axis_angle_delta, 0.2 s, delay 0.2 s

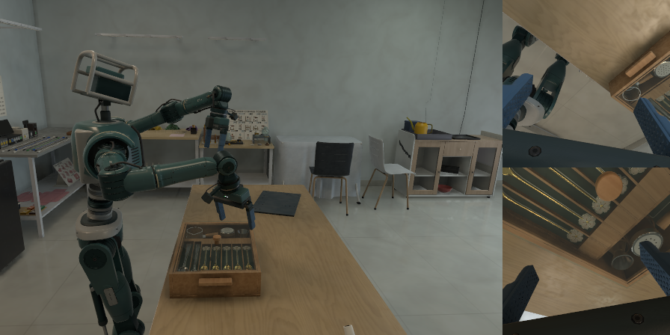R 423 -508 1120, 23 16 -96, -58 81 0, 110. L 427 -156 1287, -17 -6 -98, 23 -97 2, 110. Base. Camera 118 -1538 1577, 31 92 -25, 95 -32 2

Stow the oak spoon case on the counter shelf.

right position: 0.0 -0.1 -0.1; rotation: 0.40 -0.51 -0.76 0.1
left position: 0.0 -0.2 0.0; rotation: 0.96 -0.10 -0.27 0.1
base: 0.5 -1.0 -9.6
